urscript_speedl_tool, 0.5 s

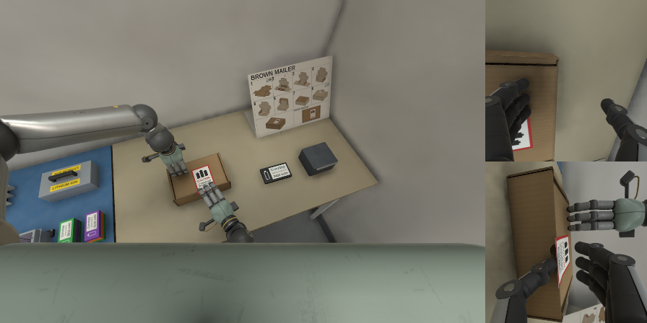R -135 722 282, -58 17 80, -8 -99 15, 26, tips 0 -23 145, 23 21 147, 0 21 147, -23 21 147. L -270 705 414, -9 97 25, -34 -26 90, 100, tips 0 59 145, 23 -58 147, 0 -58 147, -23 -58 146. Base. Head 0 60. Camera 812, 0 87 50, 100 0 0

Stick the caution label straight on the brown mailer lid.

speedl(in_tool([-0.003, 0.040, 0.013, 0.00, 0.00, 0.00]), a=5) # right
rq_move(204) # right
set_thumb([0.000, 0.002, -0.001]) # right
set_index([0.000, 0.000, 0.000]) # right
set_middle([0.000, 0.000, 0.000]) # right
set_ring([0.000, 0.000, 0.000]) # right
speedl(in_tool([0.000, 0.000, 0.000, 0.00, 0.00, 0.00]), a=5) # left
rq_move(52) # left
set_thumb([0.000, 0.000, 0.000]) # left
set_index([0.000, 0.000, 0.000]) # left
set_middle([0.000, -0.002, 0.000]) # left
set_ring([0.000, 0.000, 0.000]) # left
set_base([0.000, 0.000, 0.000])
set_head([0.00, 0.00])
